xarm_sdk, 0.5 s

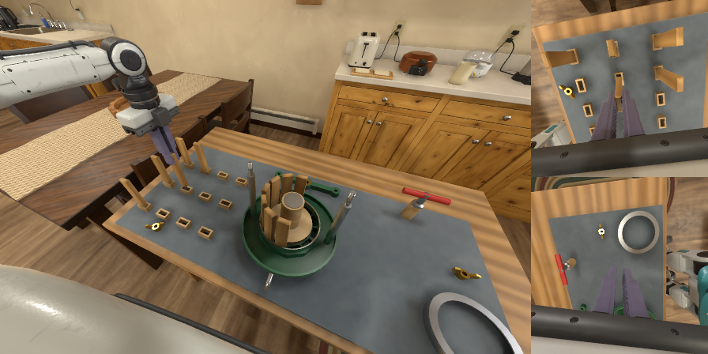R 380 -330 313, 0 0 -100, -93 36 0, 12. L 467 413 166, 0 0 -100, 99 -12 0, 10. Base. Head 17 46. Camera 147 24 520, 67 20 -72, 29 -96 0
right.set_servo_cartesian([379.8, -329.7, 313.4, 179.8, 0.0, -110.8])
right.set_gripper_position(77)
left.set_servo_cartesian([467.5, 412.7, 165.7, 179.9, 0.1, 82.9])
left.set_gripper_position(67)
base.move(0.0, 0.0, 0.0)
head.move(17.1, 45.9)

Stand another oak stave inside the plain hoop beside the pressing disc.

right.set_servo_cartesian([379.7, -330.1, 313.2, 179.8, 0.0, -110.8])
left.set_servo_cartesian([466.1, 342.4, 249.3, 180.1, 0.3, 76.5])
left.set_gripper_position(0)
